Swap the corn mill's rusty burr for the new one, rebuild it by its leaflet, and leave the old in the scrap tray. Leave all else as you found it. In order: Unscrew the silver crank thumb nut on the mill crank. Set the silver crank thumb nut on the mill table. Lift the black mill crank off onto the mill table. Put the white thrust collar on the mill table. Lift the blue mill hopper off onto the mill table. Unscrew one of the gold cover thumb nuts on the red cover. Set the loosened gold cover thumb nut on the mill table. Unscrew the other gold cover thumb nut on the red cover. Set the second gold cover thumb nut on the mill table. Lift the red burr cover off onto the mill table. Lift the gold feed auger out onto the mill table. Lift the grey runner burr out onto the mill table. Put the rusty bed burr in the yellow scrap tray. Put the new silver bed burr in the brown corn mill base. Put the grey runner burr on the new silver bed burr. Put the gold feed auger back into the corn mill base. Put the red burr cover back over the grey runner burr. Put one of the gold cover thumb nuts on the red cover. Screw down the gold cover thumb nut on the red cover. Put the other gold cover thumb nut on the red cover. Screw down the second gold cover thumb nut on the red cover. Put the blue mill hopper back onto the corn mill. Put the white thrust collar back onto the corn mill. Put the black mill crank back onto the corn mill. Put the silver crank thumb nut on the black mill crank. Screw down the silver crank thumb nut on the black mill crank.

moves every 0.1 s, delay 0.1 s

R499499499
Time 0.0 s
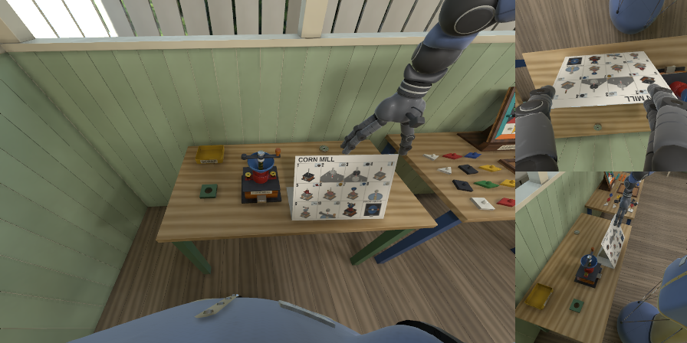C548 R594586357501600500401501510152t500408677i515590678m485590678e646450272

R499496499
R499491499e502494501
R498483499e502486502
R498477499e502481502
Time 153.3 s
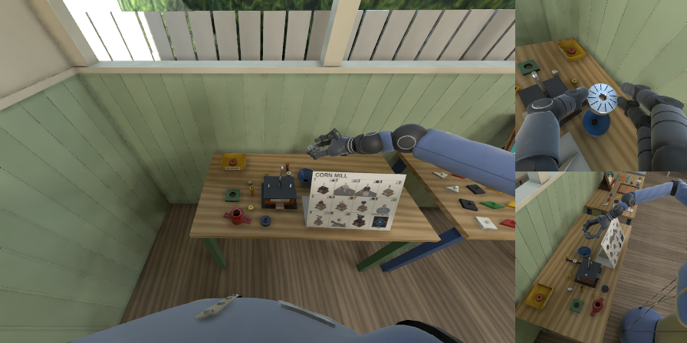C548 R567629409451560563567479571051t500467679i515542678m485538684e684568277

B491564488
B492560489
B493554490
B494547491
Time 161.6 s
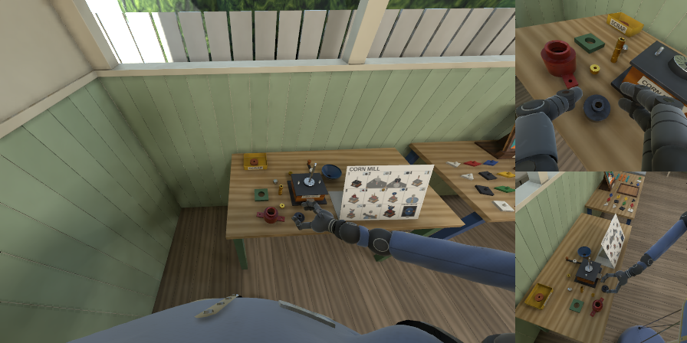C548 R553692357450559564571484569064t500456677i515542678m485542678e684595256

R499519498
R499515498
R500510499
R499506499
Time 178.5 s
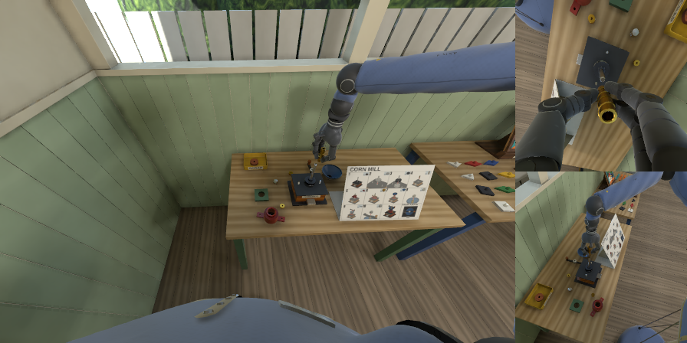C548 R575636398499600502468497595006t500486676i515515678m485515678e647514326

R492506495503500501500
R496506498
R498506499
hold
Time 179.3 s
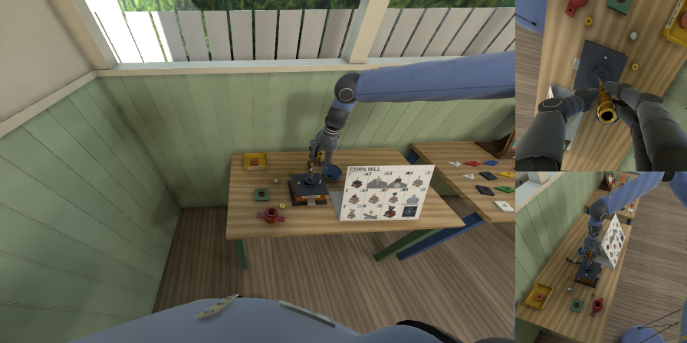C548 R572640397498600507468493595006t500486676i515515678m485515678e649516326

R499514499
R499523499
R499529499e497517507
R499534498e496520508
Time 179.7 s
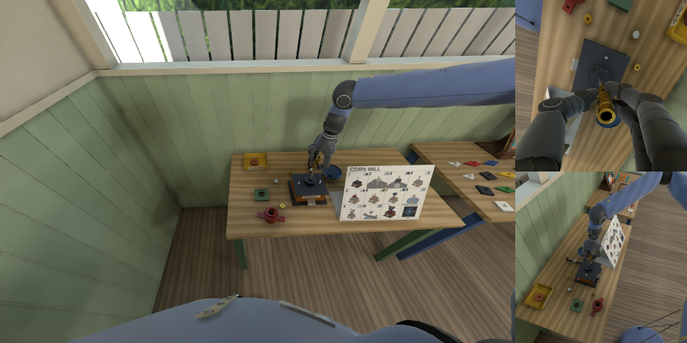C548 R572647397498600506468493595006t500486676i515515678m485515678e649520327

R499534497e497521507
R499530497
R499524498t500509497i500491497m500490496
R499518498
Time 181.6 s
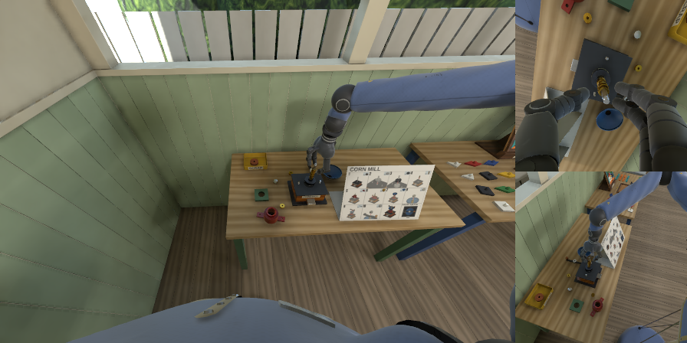C548 R572646397498600507468493595049t500464676i515537678m485535678e649520327

R462488473496501509500t500488500i500511500e504504497
R455508468494501512500
R454521468493501515500
R457531468493501517500
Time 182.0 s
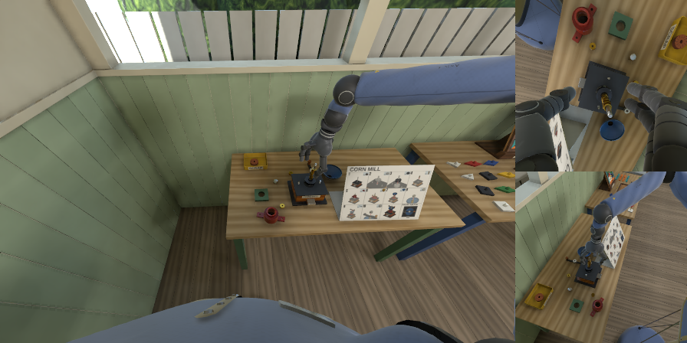C548 R558640387486599501470495595088t500444677i515554678m485554678e651520325

R458535468493502518500e514544494
R459537469493502519500e512545493
R460538470494501519500
R462541471494502518500
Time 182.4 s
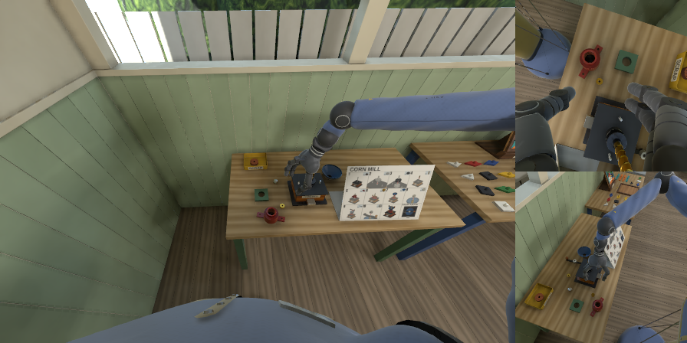C548 R540654374463593492473498596088t500444677i515555678m485555678e655537324

R463543473495502517500
R466545475496502515500e504552492
R471544478496501513500e500547494
R479537484497501510500e499538495
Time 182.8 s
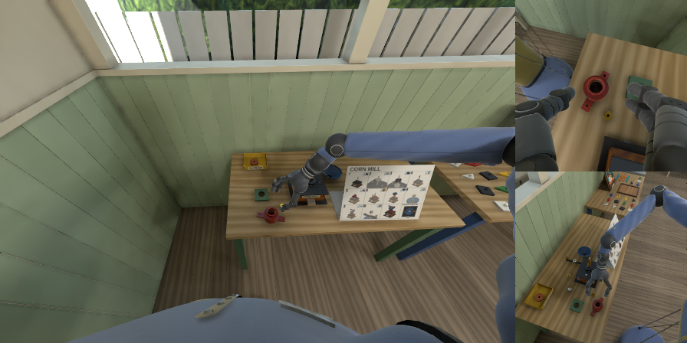C548 R524672363443581486475500597088t500444677i515555678m485555678e657558322

R487529490499501506500
R494516495500501503500
R498506497
hold
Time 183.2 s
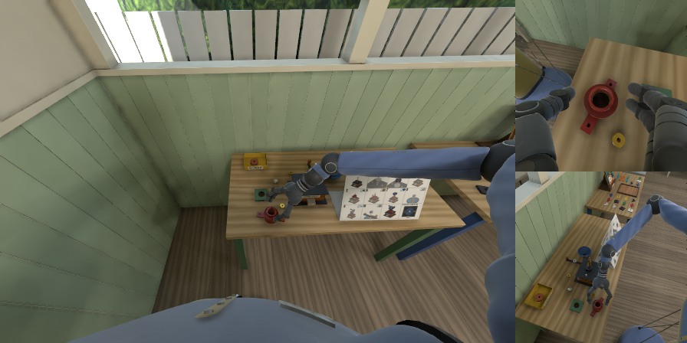C548 R518684359436575484476500597088t500444677i515555678m485555678e655570321

hold
R498513498t500505500i500495500m500495500
R498527498
R499530498500501500500t500505500m500495500e494518501
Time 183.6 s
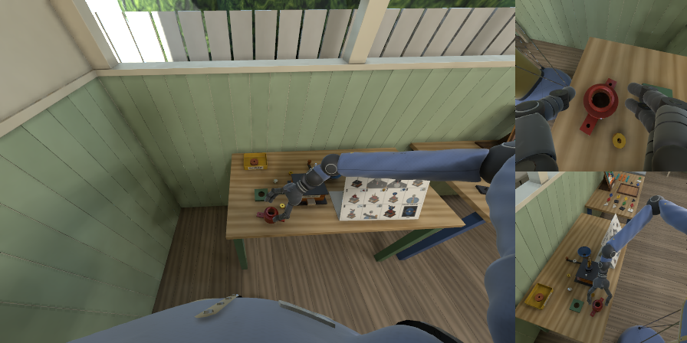C548 R518687359435574484476500597087t500444677i515554678m485554678e655571321

R500524500t500505500i500495500m500495500e495513501
R499517499t500505500i500495500m500495500e497510500
R499510499t500505500i500495500m500495500e498507500
Rt500505500i500495500m500495500
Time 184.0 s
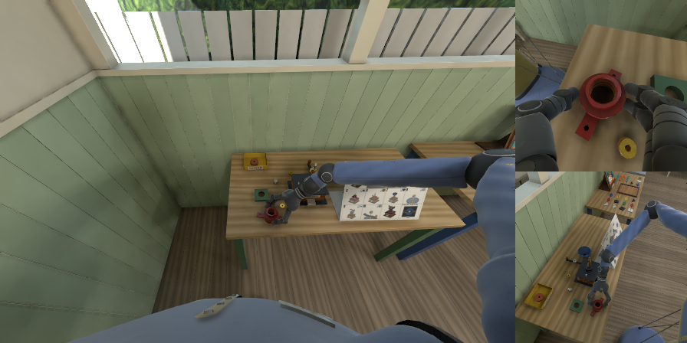C548 R518698358435574484477500597074t500451677i515548678m485548678e653578322

R499500498t500505500i500500499m500500499
Rt500503500i500498500m500498500
Rt500510498i500491499m500491499
Rt500517496i500484498m500484498
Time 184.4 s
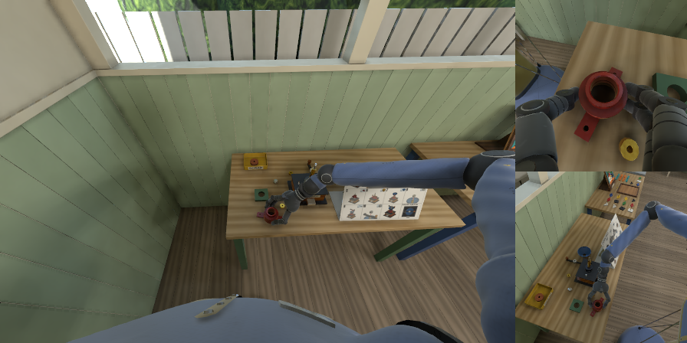C548 R518699358435574485477500597069t500456677i515547678m485547678e653578322

Rt500519495i500483497m500482497
R499497499t500520495i500482497m500481497
R501486500500499500500t500520496
R503472503
R509458508500498500500e510473497
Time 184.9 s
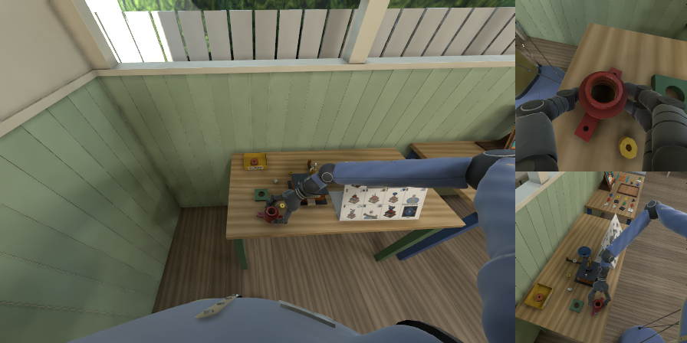C548 R518696358435574484476500597066t500456676i515545678m485546678e653577321

R517448513500497500500e512466496
R522445517500497500500e513464494
R525446520500496500500e512464493
R527448521500495500500e508464497
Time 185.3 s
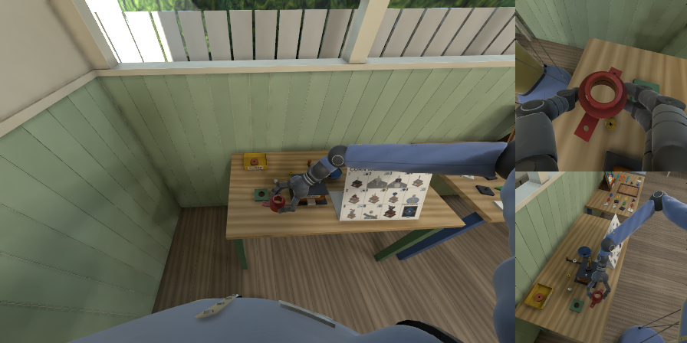C548 R526675364435574483473499596066t500456676i515545678m485546678e658564319

R529448523499495500500
R530449523499495500500
R530450523500494499500
R531450525500494499500e500465501
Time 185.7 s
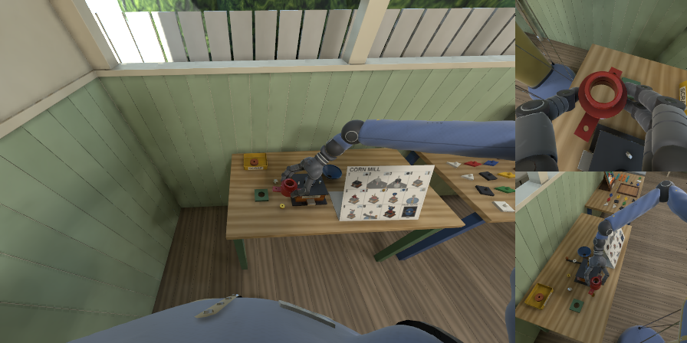C548 R537657372436574478467500595066t500456676i515545678m485546678e662550316

R532451525500494500500e498465501
R533452526500495500500e495466502
R534454526499495499500
R535457528499495499500
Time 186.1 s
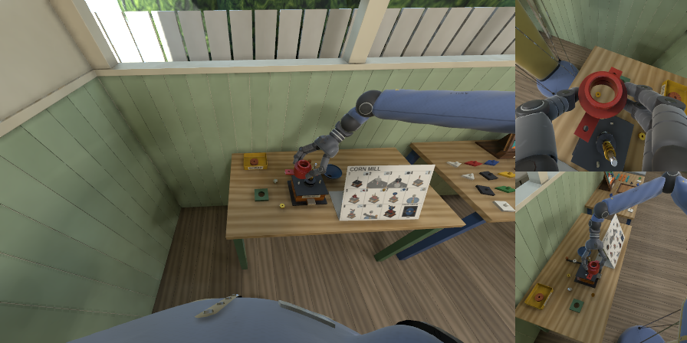C548 R551637383438574474460499592066t500456676i515545678m485546678e662535315

R536462529500495499500
R536480528500496499500e482478515
R533499525500497499500e480486518
R520521515e483503518
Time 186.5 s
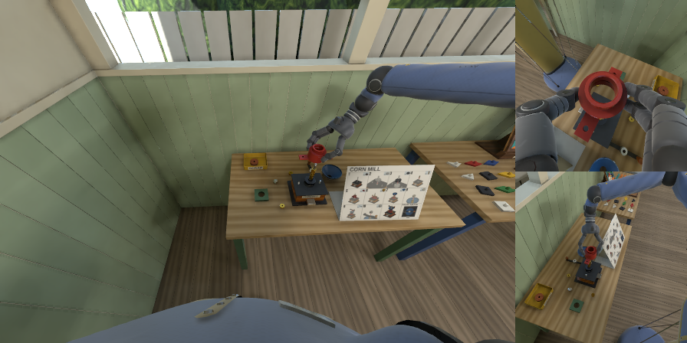C548 R569623396440574470454500589066t500456676i515545678m485546678e658524319

R507535505e489515514
R500542499
R499542499
R499541499
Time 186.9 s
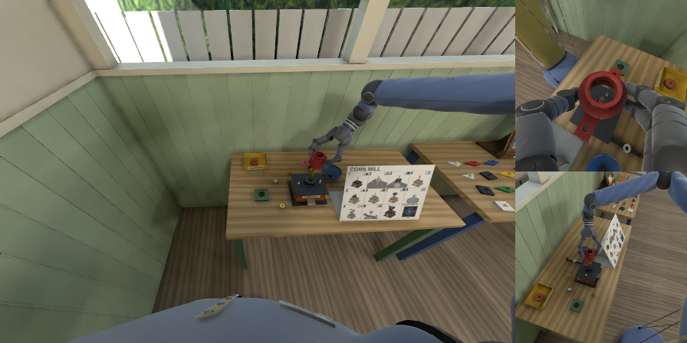C548 R573639398441574469453500588066t500456676i515545678m485546678e654528323

R499541498
R499541499e493523510
R499540499e492523510
R499533499e492520508
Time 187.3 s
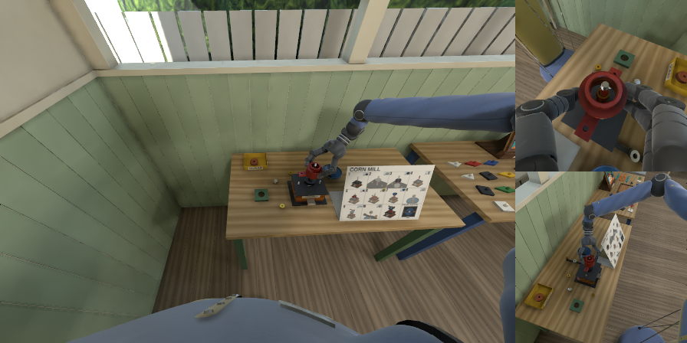C548 R572659398441574468453500588066t500456676i515545678m485546678e651539327

R499523498
R499510499501500500500
hold
hold
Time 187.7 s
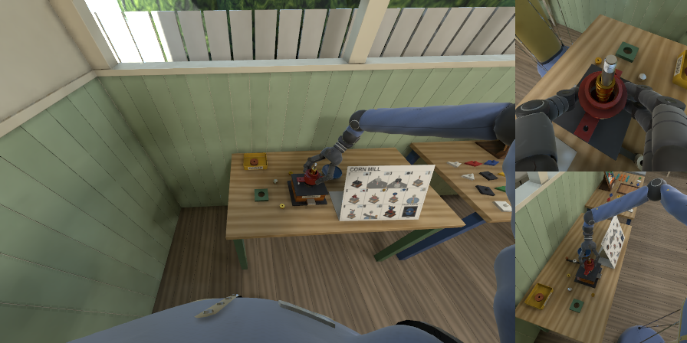C548 R573668398441574469453500588066t500456676i515545678m485546678e650545329

hold
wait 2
R499497500
hold
hold
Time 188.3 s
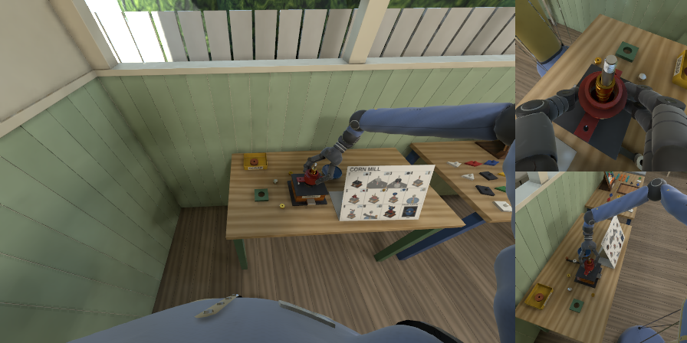C548 R573667399441574469453500588066t500456676i515545678m485546678e650545329

hold
R499502499501500500500
R499508499502500499500
R499509499
R499505499
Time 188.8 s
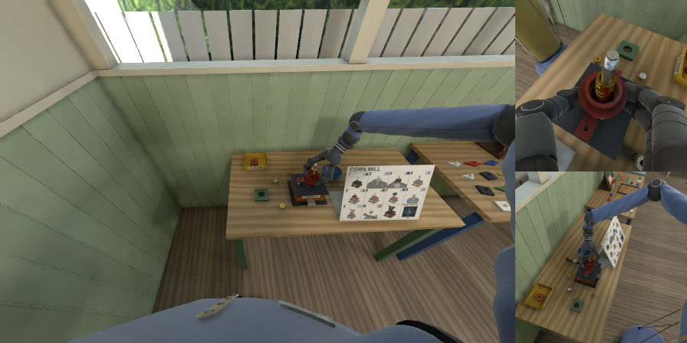C548 R573670399441575470453499588066t500456676i515545678m485546678e650546329

R499504499
R499504499
hold
hold
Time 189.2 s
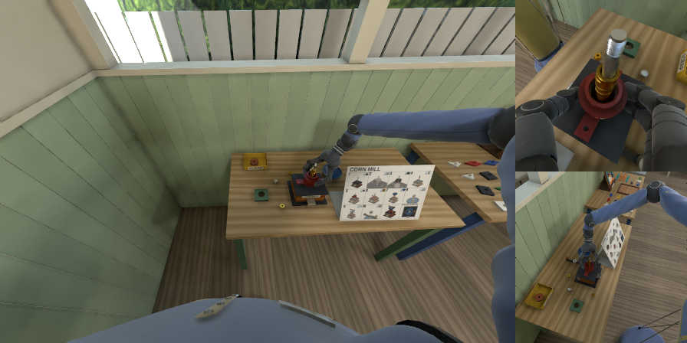C548 R573673399442575470453499588066t500456676i515545678m485546678e649548329

hold
R499501499
R499504499
R499506499
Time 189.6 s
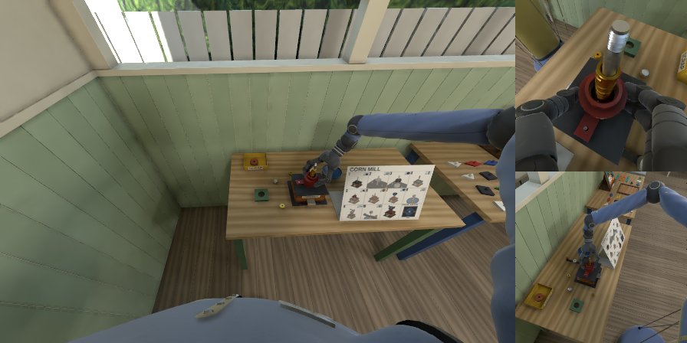C548 R572674399442575470453499588066t500456676i515545678m485546678e649549329

R499505499
hold
hold
hold
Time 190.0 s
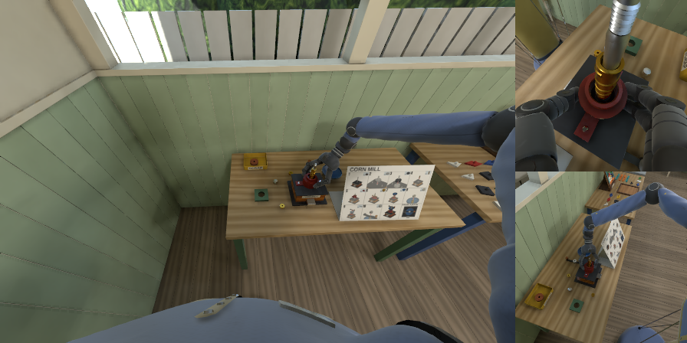C548 R572676399442575470453499588066t500456676i515545678m485546678e649551330

R499499499t500515497i500487498m500487498
Rt500505500i500496500m500495500
R499498499t500499500i500501500m500501500
R499496499t500498500i500502500m500502500
R499489498t500497500i500503500m500503500
R499482499t500496500i500504500m500504500
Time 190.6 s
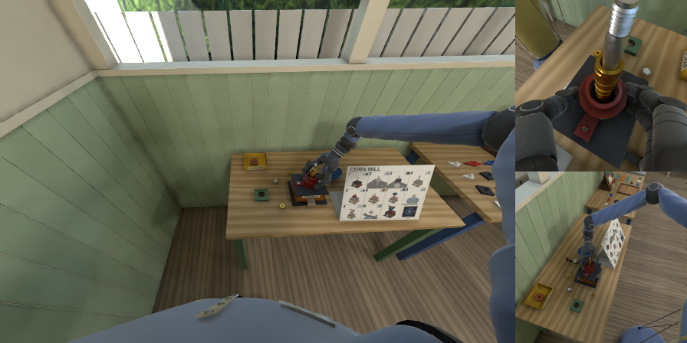C548 R572676399442575470453499588071t500454677i515547678m485548678e648551330

R499476499t500490500i500509500m500509500e502487500
R499474499i500506500m500506500e501485500
R499477499i500504500
R498482499
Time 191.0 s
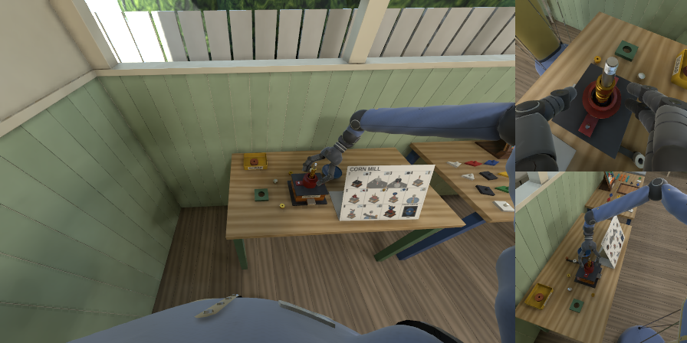C548 R572667399442576470453499588086t500446677i515554678m485555678e651545328

R499490499
hold
hold
hold
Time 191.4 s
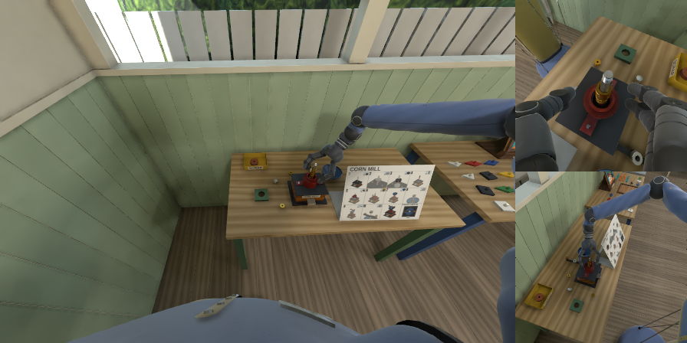C548 R572663399442575470453499588088t500444677i515555678m485555678e651542327

R495487496501501498500t500509500i500492500m500492500
R488478492502501495500t500512500i500488500m500488500
R475481483505501491500t500512500i500488500m500488500
R461493475506501487500t500512500i500488500m500488500e500489499
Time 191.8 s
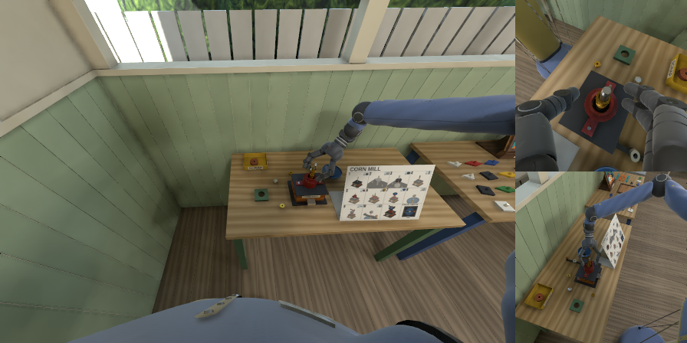C548 R570659397444578472454499589075t500451677i515549678m485549678e653540325

R455507471507502484500t500512500i500488500m500488500e494493506
R454518471508502483500t500511500i500488500m500488500e486496514
R456526472509503482500t500508499i500493499m500493499e476499522
R459530474509503481500t500503500i500497500m500497500
